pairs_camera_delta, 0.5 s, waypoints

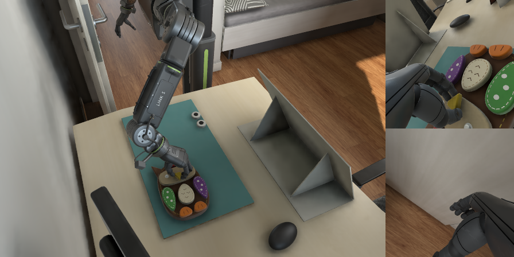R -388 -567 1709, 26 59 77, -90 44 -3, 81, tips 13 -10 103, 18 89 104, 3 90 105, -11 90 102, -24 88 86. L -46 143 903, 0 67 74, -100 -6 6, 19, tips 12 -22 104, 20 -54 105, 5 -55 105, -8 -35 47, -18 -35 43. Base. Camera 1571, 0 -67 -74

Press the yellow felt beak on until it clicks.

R: position x=+0 y=+0 z=+0 rotation rx=-0.1 ry=+0.1 rz=+0.0 | L: position x=+1 y=-12 z=-12 rotation rx=+0.0 ry=-0.2 rz=-0.1 grip=+9 thumb thumb_x=+1 thumb_y=+4 thumb_z=+0 index index_x=+0 index_y=-6 index_z=+0 middle middle_x=+0 middle_y=-5 middle_z=+0 ring ring_x=+0 ring_y=+2 ring_z=+4 little little_x=+0 little_y=+2 little_z=+3 | base forward=+0 left=+0 turn_left=+0.0
